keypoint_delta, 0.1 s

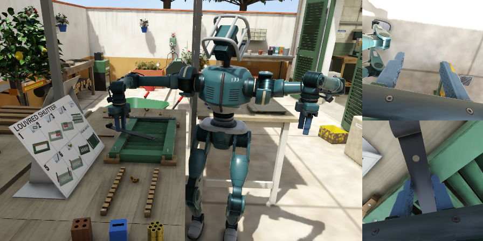R -291 482 1206, 1 100 0, 50 -1 86, 29. L 523 383 1002, 0 100 0, -13 0 -99, 58. Base. Camera 569, 1 34 94, 100 -3 0

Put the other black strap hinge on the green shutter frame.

R526497448519500520484500472 L500500500500501500500501500 B500500500
